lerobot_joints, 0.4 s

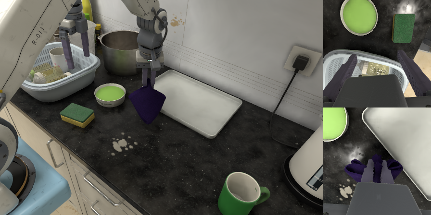R joints -8 44 92 6 40 -40, 775 -97 108, 7 8 -99, 70 -71 0, 11. L joints -11 24 112 0 45 -59, 668 113 182, 0 0 -100, -94 -34 0, 80. Torso joints 720. Camera 274 -501 561, 64 44 -64, 61 -79 7
{"right_j1.pos": -8.3, "right_j2.pos": 43.7, "right_j3.pos": 91.7, "right_j4.pos": 5.8, "right_j5.pos": 39.9, "right_j6.pos": -40.5, "right_grip.pos": 14, "left_j1.pos": -10.6, "left_j2.pos": 23.6, "left_j3.pos": 111.6, "left_j4.pos": -0.2, "left_j5.pos": 44.9, "left_j6.pos": -59.2, "left_grip.pos": 100, "t1.pos": 719.6}

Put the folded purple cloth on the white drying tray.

{"right_j1.pos": -3.5, "right_j2.pos": 51.5, "right_j3.pos": 78.1, "right_j4.pos": 20.9, "right_j5.pos": 37.4, "right_j6.pos": -56.8, "right_grip.pos": 7, "left_j1.pos": -10.6, "left_j2.pos": 23.6, "left_j3.pos": 111.6, "left_j4.pos": -0.2, "left_j5.pos": 44.9, "left_j6.pos": -59.2, "left_grip.pos": 100, "t1.pos": 719.6}
